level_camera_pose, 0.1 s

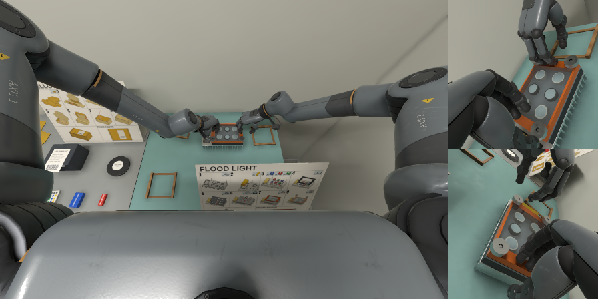R 110 615 435, -2 100 2, -99 -2 16, 31, tips 17 23 123, 26 70 125, 6 70 125, -13 40 67. L -58 579 391, 1 100 1, -54 2 -84, 34, tips 17 -21 124, 26 -72 125, 6 -72 124, -13 -41 66. Base. Head 0 62. Camera 697, 0 88 47, 100 0 0
R527654359498600502401498516031t500500500i500500500m500500500r500500500 L486645348501600501446502416034t500500500i500500500m500500500r500500500 B500500500 E500500

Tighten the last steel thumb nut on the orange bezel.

R528657359500600502401500516034i501507501 L486645348501600501445502416034i500499500m500499501
